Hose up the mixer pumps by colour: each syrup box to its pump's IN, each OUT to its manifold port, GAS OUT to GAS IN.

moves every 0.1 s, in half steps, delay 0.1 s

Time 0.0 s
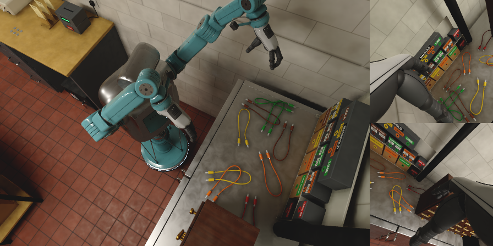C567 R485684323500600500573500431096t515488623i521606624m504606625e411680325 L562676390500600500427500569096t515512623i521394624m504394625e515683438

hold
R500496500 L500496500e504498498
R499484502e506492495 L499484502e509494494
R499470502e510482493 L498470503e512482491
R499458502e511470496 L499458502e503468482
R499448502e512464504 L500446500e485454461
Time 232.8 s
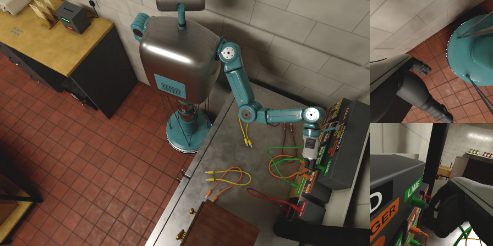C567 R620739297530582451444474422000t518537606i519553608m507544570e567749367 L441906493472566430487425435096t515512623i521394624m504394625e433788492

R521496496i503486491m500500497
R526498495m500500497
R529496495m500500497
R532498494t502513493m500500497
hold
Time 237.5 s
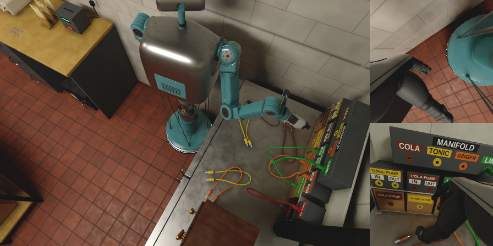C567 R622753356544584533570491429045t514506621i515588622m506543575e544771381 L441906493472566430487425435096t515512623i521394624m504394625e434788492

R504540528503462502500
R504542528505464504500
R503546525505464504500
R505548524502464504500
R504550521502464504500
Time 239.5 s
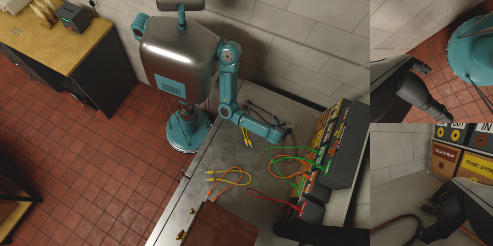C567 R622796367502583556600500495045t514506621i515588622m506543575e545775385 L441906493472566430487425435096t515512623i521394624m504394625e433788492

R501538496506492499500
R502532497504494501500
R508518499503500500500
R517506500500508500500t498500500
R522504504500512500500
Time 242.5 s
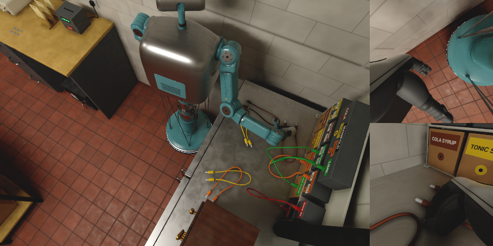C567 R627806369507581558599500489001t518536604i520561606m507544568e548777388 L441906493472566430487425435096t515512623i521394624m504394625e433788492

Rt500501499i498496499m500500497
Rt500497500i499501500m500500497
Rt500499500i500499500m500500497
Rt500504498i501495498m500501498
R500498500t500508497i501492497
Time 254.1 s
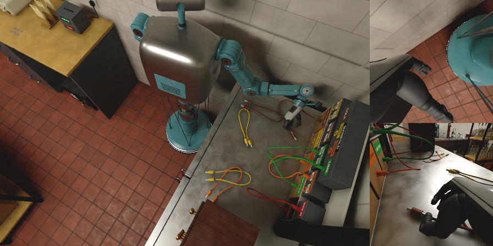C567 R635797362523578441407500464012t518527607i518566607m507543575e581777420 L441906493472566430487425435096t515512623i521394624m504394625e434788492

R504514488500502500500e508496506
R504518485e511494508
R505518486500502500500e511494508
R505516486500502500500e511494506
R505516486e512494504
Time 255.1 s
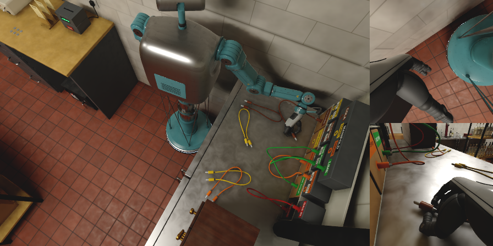C567 R637806354521578440406500467012t518527607i518566607m507543574e586774421 L441906493472566430487425435096t515512623i521394624m504394625e434788492

hold
hold
Rt500503500i500498501
Rt500505500i501496501
R500506500
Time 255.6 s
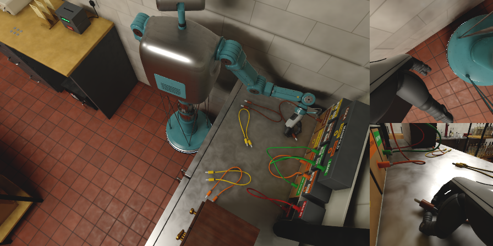C567 R638806354521578440406500467010t518529606i518565607m507543574e587773421 L441906493472566430487425435096t515512623i521394624m504394625e434788492

Ri500495500
Rt499502500i500495500
R500506500i499500500
Rt500503498i501495498m500500499
Rt501509495i502490495m500500497
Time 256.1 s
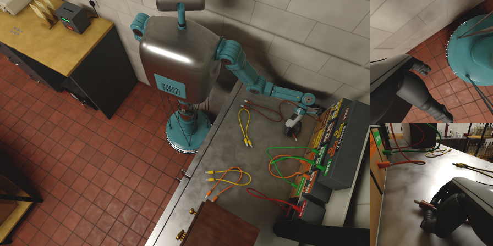C567 R637806354521577440406500467004t518533606i518561608m507543574e587773421 L441906493472566430487425435096t515512623i521394624m504394625e434788492

Rt501513493i503486493m500500497
R500498500i502487493m500500497
R500488500t501513494i501487493m500500497
R500474500t501512495i500488494m500500497e507496510
R500462500t500507497i501492496m500500497e513494520
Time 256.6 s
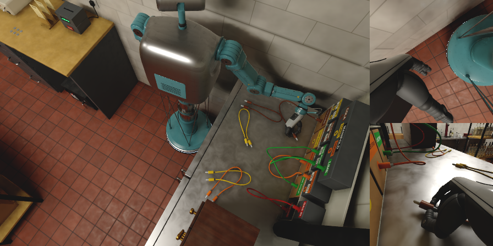C567 R638803354521578441406500467002t518534605i519559608m507544569e587773422 L441906493472566430487425435096t515512623i521394624m504394625e434788492

R500454500t500505498i500493497m500500497e516490522
R500456500m500500497e516490522
R500472500m500500497
Rm500500497
R500498500
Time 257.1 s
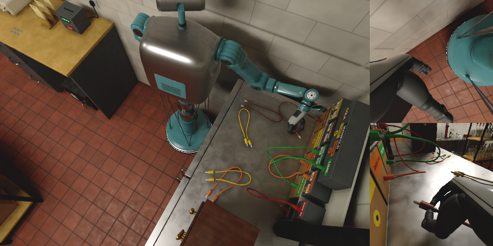C567 R637795354521578441406500467003t518534606i518559608m507544565e590771426 L441906493472566430487425435096t515512623i521394624m504394625e433788492

hold
R500496500t501506497m500501499
R498478503502490501500
R497460508503480502500e489510522
R496454509503472502500e487510533
R497458508503470502500
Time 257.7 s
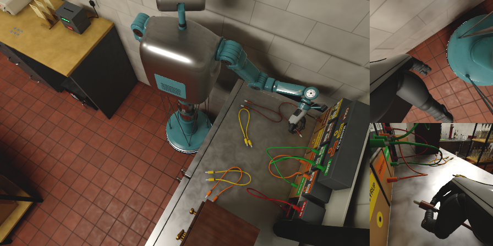C567 R637789355526579444409500458003t518534606i518559608m507545563e588773430 L441906493472566430487425435096t515512623i521394624m504394625e433788491

R499460504502468501500
R500462503502468501500
R503462502503468502500
R508462503503468502500
R510464503503468502500
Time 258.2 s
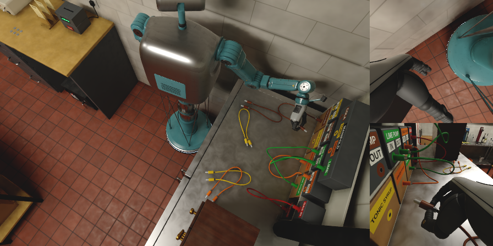C567 R638779357539581456426500433003t518534606i518559608m507545563e585775431 L441906493472566430487425435096t515512623i521394624m504394625e433788492

R513464500502468504500
R519464494502468504500
R526466492503468502500
R535474487502478501500
R539482482500490500500
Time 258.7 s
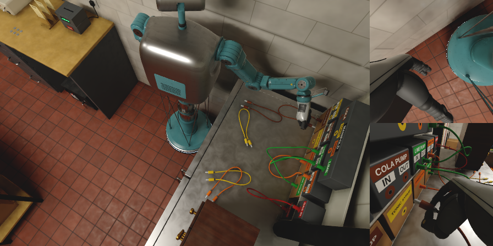C567 R644770356548583471448500415003t518534606i518559608m507545563e587773427 L441906493472566430487425435096t515512623i521394624m504394625e433788492

R527490488500496500500
hold
hold
hold
hold
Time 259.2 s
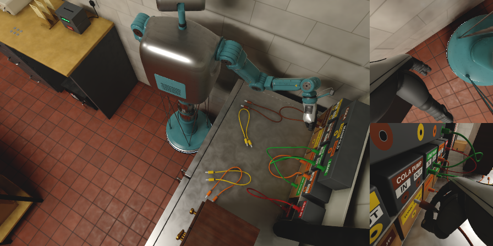C567 R648768354549583472450500413003t518534606i518559608m507545563e590771425 L441906493472566430487425435096t515512623i521394624m504394625e433788492

R512502494500498500500i502492496
R520502490500494500500e505494484
R521500489
R516498489
R510498493
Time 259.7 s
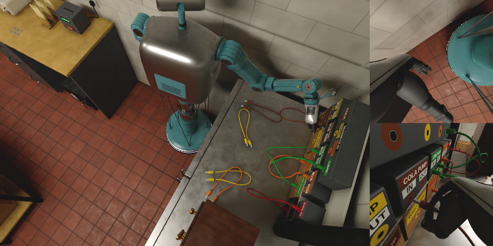C567 R652768352549583474453500412003t518534606i519559608m507545563e591770422 L441906493472566430487425435096t515512623i521394624m504394625e433788492

R508498496
R507494498
R504492498
R504492498t501507497i501491495
R504492498t501509496i501490494
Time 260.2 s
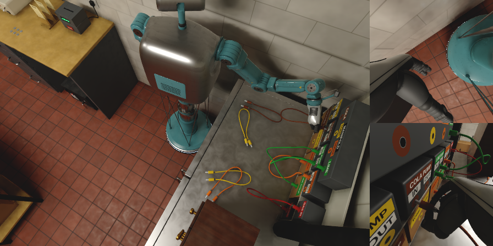C567 R653767351549583474452500412003t518534606i519559608m507545563e592769422 L441906493472566430487425435096t515512623i521394624m504394625e433788492

R506496499t501510495i501488493
R506502499t501512494i502487492
R504504498t502513494i503486492
Rt502515493i503485491
hold
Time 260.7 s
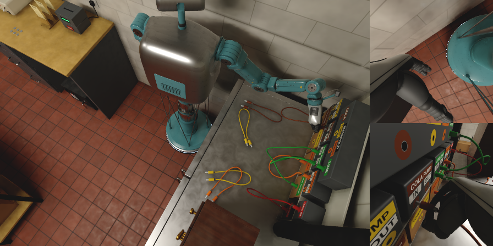C567 R654767351549583473452500412003t517534605i518559608m507545563e593768422 L441906493472566430487425435096t515512623i521394624m504394625e433788492

hold
hold
hold
R510500500t503516491i502482489
R514498498t504518489i503480487
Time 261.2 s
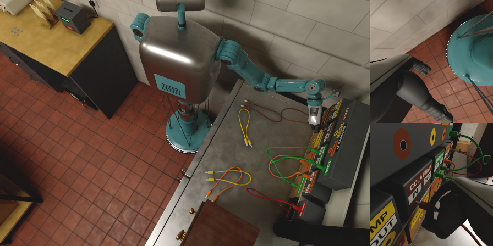C567 R653767351549583473452500412002t517535606i520559608m507545563e593768422 L441906493472566430487425435096t515512623i521394624m504394625e433788492

R518498496t504519489
R521498496
hold
hold
hold
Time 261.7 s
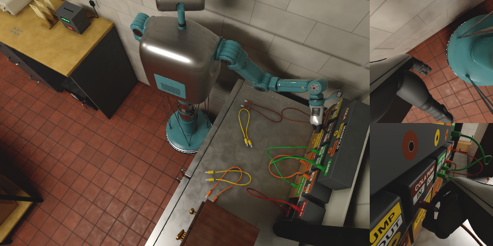C567 R655766351549583473452500412002t517535605i518559608m507545563e594767421 L441906493472566430487425435096t515512623i521394624m504394625e433788492

hold
hold
R503500500t503517491i504481488
R499500502500500500500t502513494i503485492
R499500502t500505498i501495498
R499500502t499500500i499500500
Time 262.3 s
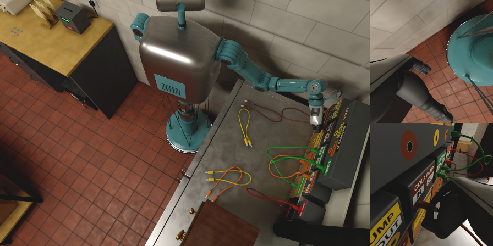C567 R655767351549583473452501412002t518535605i518559608m507545563e594768421 L441906493472566430487425435096t515512623i521394624m504394625e433788492

Rt500499500i500501500
Rt500498499i500501499
Rt500497500i500501499
Rt500495500i500503499
Ri500503499
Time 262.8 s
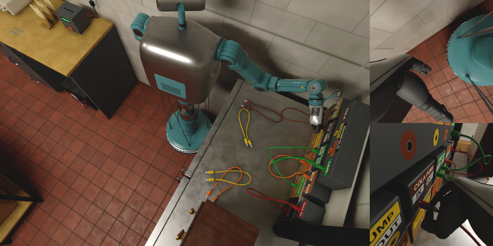C567 R655767351549583473452500412007t517531606i518562608m507545563e593768421 L441906493472566430487425435096t515512623i521394624m504394625e433788492

Rt500499500i500503500m500499502
Rm500499506
Rm500498507
R489504504m500499507
R481506508500498500500t500502501i500497500m500500506
